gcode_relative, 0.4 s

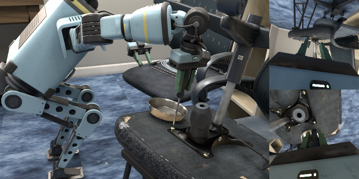R 371 -727 821, -10 3 -100, -97 -22 9, 26. L 419 -227 707, 4 -87 -50, 100 5 0, 40. Camera -22 -1484 1227, 27 86 -44, 96 -29 1

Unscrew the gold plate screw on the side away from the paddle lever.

T1 G91 G1 X-3.7 Y2.5 Z0.2 A-5.7 B0.4 C-47.9 S0.0
